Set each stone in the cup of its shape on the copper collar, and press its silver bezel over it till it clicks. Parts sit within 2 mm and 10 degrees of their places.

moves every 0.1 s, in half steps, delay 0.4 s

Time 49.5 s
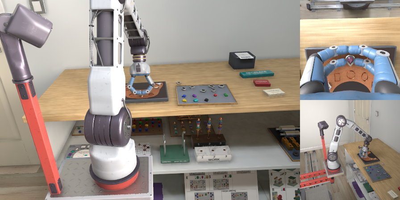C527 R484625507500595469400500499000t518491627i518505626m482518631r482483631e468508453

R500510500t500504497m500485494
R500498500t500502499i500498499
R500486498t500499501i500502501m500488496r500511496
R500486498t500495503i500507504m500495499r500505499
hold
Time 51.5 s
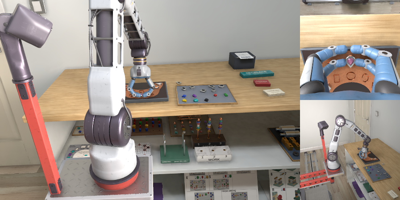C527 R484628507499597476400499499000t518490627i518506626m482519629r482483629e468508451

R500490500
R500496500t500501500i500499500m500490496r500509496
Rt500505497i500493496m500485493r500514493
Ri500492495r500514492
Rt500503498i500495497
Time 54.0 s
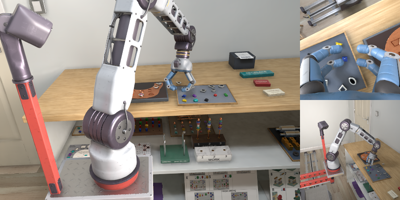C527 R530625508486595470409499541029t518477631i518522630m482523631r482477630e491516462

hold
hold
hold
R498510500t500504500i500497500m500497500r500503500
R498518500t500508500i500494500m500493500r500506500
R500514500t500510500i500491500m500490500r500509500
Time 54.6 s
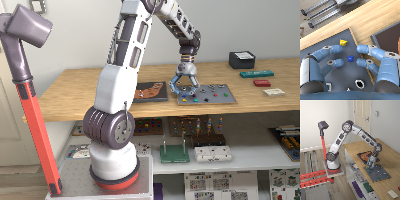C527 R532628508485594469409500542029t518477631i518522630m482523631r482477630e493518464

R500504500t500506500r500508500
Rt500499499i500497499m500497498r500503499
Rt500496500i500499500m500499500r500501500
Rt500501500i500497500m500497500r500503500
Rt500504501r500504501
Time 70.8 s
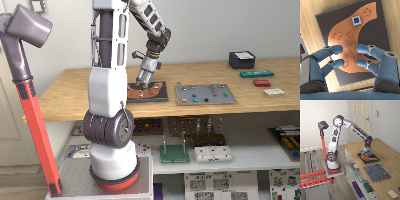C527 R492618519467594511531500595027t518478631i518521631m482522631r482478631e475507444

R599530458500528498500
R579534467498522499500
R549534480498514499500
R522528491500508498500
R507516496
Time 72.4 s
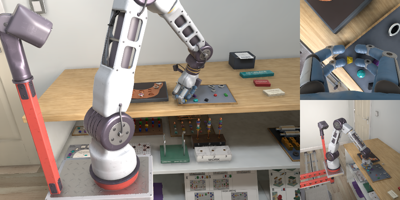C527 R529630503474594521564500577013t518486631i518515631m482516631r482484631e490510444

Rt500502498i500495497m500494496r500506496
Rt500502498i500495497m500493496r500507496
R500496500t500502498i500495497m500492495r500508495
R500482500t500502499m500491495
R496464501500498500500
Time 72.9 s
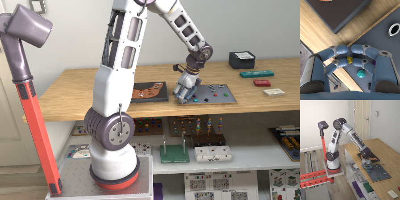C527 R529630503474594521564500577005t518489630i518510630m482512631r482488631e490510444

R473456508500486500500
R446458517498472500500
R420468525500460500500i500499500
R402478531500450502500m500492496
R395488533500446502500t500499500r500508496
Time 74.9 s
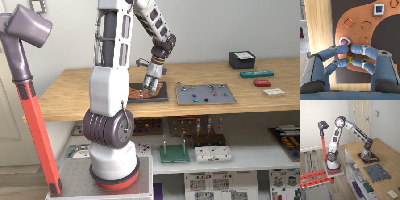C527 R491625515465594500499500600004t518490630i518510630m482512632r482488632e477508450

R500504500m500492496
hold
Rm500492495r500508495
Rm500491495
Rr500509495
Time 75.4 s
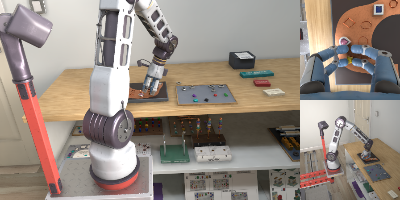C527 R491625515463593500499499600004t518490630i518510630m482512631r482488631e478509450

Rt500498500i500503500m500493495r500507495
R500502500t500494500i500506500m500497495r500503495
R500504500t500491500i500509500m500501495r500498495
R500502500t500489501i500511500m500506496r500493496
R500496500t500491500i500510500m500510498r500489498
R500488500m500511502r500489502
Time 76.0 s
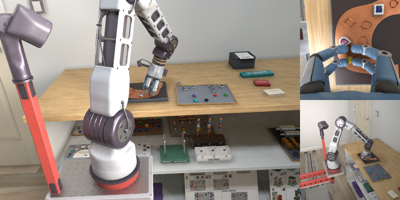C527 R491626515463593500499499600007t518489630i518511630m482512631r482488631e478509450

R503480503500504500500m500508504r500493504
R520468522500518500500
R540462546500536500500
R558474571500554498500
R571490586500568498500
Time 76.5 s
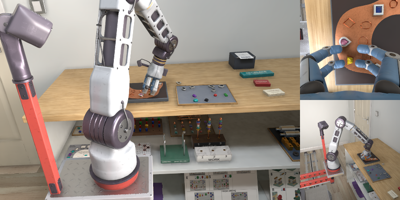C527 R491625515463593500500499600032t518476630i518524630m482521627r482478627e478509450

R579500591500574498500
R581502590500574498500
R581510592500574498500
R579520591501572498500
R569530576501562498500
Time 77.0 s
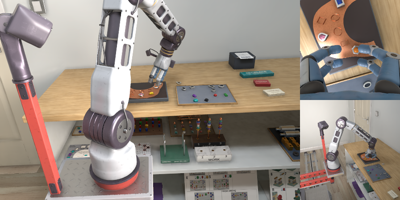C527 R503618530467593514538500593034t518475630i518525630m482525630r482475630e482510453

R555534559500550498500
R535538535500532498500
R516538517500514500500
R505524505
R500510502501502498500
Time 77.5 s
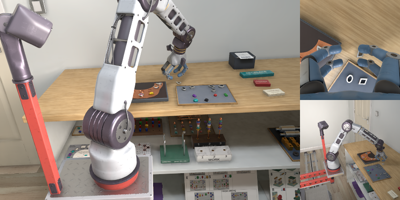C527 R527623555484594530589500546034t518475630i518525630m482525630r482475630e492519468

hold
R498500500500500500500
hold
R500500500
Rt500503500i500499500m500498500r500502500
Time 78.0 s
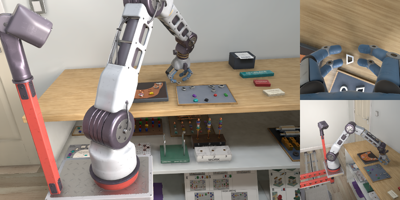C527 R530629559488594532593500536034t518475630i518525630m482525630r482475630e494521471

R502508500t500507500i500495500m500495500r500505500
R501516498t500510500i500492500m500492500r500508500
R500514498t500510500i500489500m500490500r500510500
R500504500t500508500i500489500m500489500r500511500
R500500500i500495500m500495500r500505500
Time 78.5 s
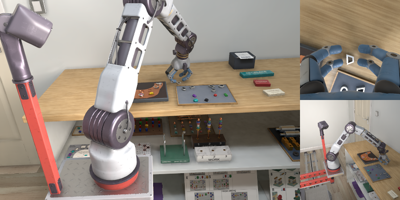C527 R530629559488594532593500536032t518477630i518525630m482524630r482476630e494521471

Rt500499500i500496500m500500499r500500499
Rt500501500r500500499
Rt500498499i500497498m500495497r500505497
Rt500500498i500496497m500492497r500508497
hold
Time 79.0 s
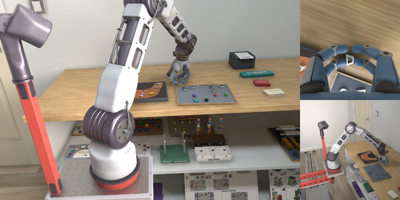C527 R530631558488594532593500536007t518488631i518511631m482516631r482484631e494522471

Rt500501499i500497499m500491497r500508497
R500484500t500502499i500497499m500491496r500509496
R500460500i500497499m500490495r500510495
R486448485502486501500t500502499m500489494r500511494
R465450463502468501500i500497498m500488494r500512494
R443462439500450500500t500502499r500513493
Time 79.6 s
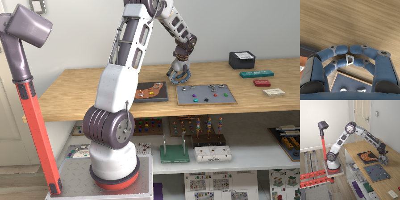C527 R530631558488594532593500536002t518489629i518507628m482515631r482484631e494522471

R428476422498436499500i500497498m500487493r500514493
R420488412498428500500
R417496408500426502500t500497502i500503502m500493497r500507497
R419500408500426500500t500496502i500505503m500495498r500505498
R421500409498424500500m500494497r500506497
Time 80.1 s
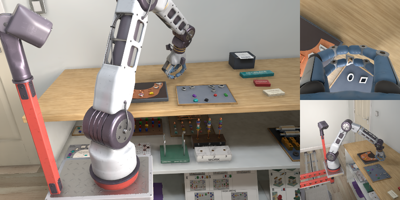C527 R521619549479594528580499561000t518491627i518504626m482515631r482484631e489516463

R430506420498432500500t500502499i500498499m500490495r500510495
R443518433498446500500t500506497i500492495m500485492r500515492
R462522453498464500500
R480520478498482500500
R492512492498492500500t500499500i500500501m500489494r500511494
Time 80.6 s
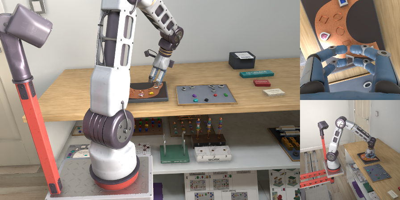C527 R498618524467594509523499597005t518487629i518508629m482515631r482484631e479509451

Rt500496502i500505503m500495497r500505497
Rr500505498
Rt500499500i500502500m500492496r500508496
Rt500504498i500495497m500487493r500513493
R500502500t500506497i500492495m500485492r500515492
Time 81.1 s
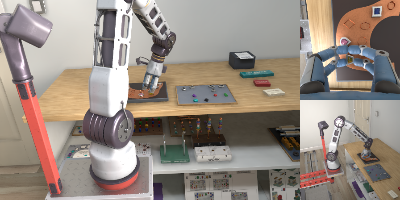C527 R491623515466594500499500600000t518490628i518505627m482515631r482485631e476508448

R500504500t500504498
R500506500t500502499i500497498m500486492r500514492
R500510500501500498500t500498501i500503502m500492496r500508496
R500512500t500496502i500505503m500495498r500505498
R500512500500500500500i500505503
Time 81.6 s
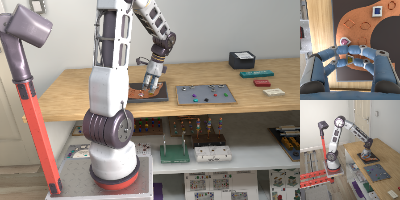C527 R491623515466594500499500600000t518491627i518504626m482516631r482485631e476508448

R500514500t500499500i500501500m500492496r500508496
R500516500t500504498i500494496m500487493r500513493
R500522500t500506497i500492495m500485492r500515492
R500522500m500485493r500515493
Rt500502499i500497499m500486495r500514495
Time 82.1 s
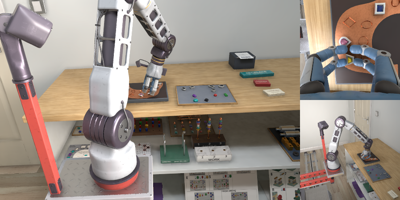C527 R491626515467594500499500600004t518488629i518508629m482516631r482484631e477508449

R502508500t500497501i500503502m500492499r500508499
R502494500t500496502i500505503m500495500r500506500
R500492500
R500494500t500500501i500501500m500492497r500508497
Rt500504498i500494497m500487494r500512494
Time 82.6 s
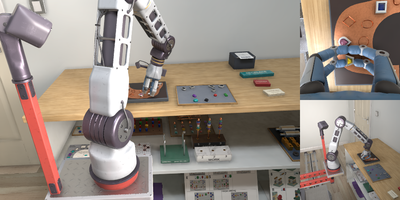C527 R491627515468595500499499600000t518491628i518504627m482516629r482484629e477508450

Rt500506497i500492495m500485492r500515492
hold
R500498500t500500499i500499499m500488493r500512493
R500500500t500494501i500508502m500497496r500503496
R500496500t500488503i500516504m500505498r500495498
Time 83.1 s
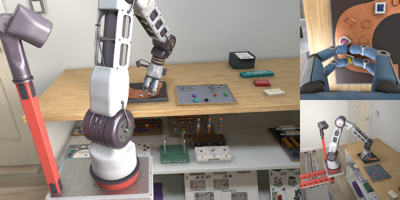C527 R491626515467594500499500600000t518490628i518505627m482515632r482485632e477508450

R500486500t500488503i500517504m500507499r500493499
R519470495500508500500m500508501r500492501
R545462492500518500500m500504501r500496501
R573470485500526500500
R592484483500534500500
R604496480500538500500
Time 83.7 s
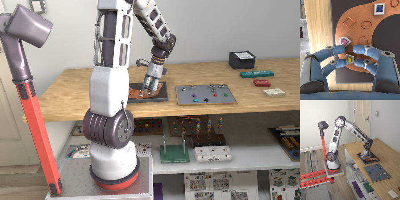C527 R491624515466594500499500600020t518481630i518517630m482519630r482481630e477508449

R608500479500538500500
R608500479498540500500
R606502479498540499500
R606510479500538498500
R606524479500538498500
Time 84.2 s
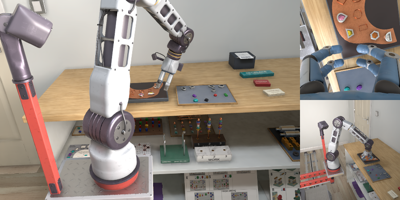C527 R515618510468594511529499596028t518477631i518522630m482523631r482477631e484508444

R596532480500536500500
R578536484500528500500
R551530490500518498500
R526524496500510498500
R510512498
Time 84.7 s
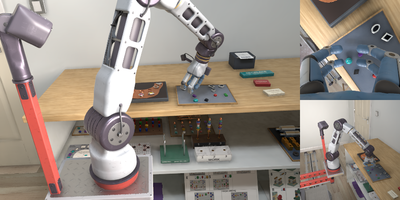C527 R541620505472594520559500581028t518477631i518522630m482523631r482477631e494511445

R502504500
R500500500
hold
Rt500502500m500499500r500501500
R500508500t500505500i500496500m500496500r500504500
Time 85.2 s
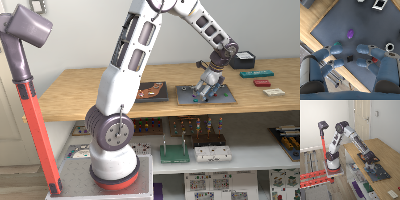C527 R554627502475594524571501571028t518477631i518522630m482523631r482477631e503515446

R500518500t500508500i500493500m500492500r500508500
R500516500t500510500i500490500m500490500r500510500
Rt500499499i500499499m500498499r500502499
Rt500496500i500499500m500499500r500501500
Rt500499500i500498500m500497500r500502500
Rt500504500i500496500m500495500r500504500
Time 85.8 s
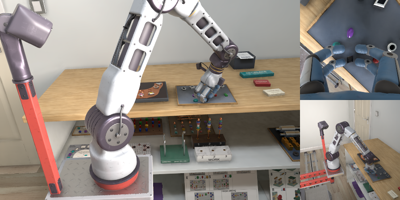C527 R554630502476594524571500571014t518486631i518516631m482516631r482484631e504516447

Rt500505500i500495500r500505500
Rt500505500m500499500r500501500
Rt500500499i500498499m500496498r500503498
R500492500t500501498i500496497m500493496r500506496
R498480500t500502498i500495496m500491495r500509495
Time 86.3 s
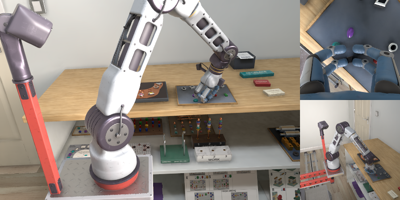C527 R554630502476594524571500571009t518487630i518512630m482513631r482487631e504516447

R481468505500502500500t500503498
R453460509
R421458514500504500500i500499500
R395462518500504500500
R379474520500504500500
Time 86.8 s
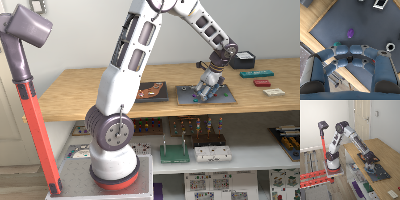C527 R553627502476594524571500570001t518490628i518507627m482513631r482487631e503515446

R377490520500504500500
R379498520500506502500
R379500520500506502500
R377500520500504502500
R377500520500504502500
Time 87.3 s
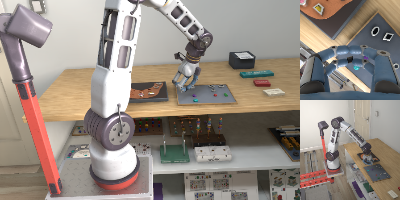C527 R527618507478594525574500568000t518491628i518506627m482513631r482487631e485508440

R380500522500504502500
R380500522502504501500
R392508519502504501500
R409524515500504502500
R439530510
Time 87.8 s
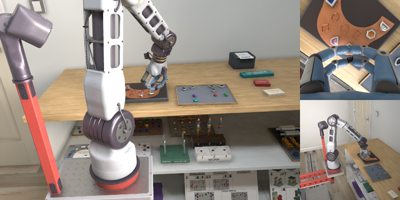C527 R491618514479594526577500564000t518491628i518506627m482513631r482487631e467504431

R468528505
R488518503
hold
hold
R500500500
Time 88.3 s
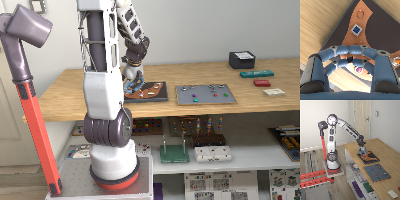C527 R470624518479594527579500562000t518491628i518506627m482513631r482487631e465504432

R500502500504500501500
R500504502507500503500
R500504502
R500504500500500502500
R500504500
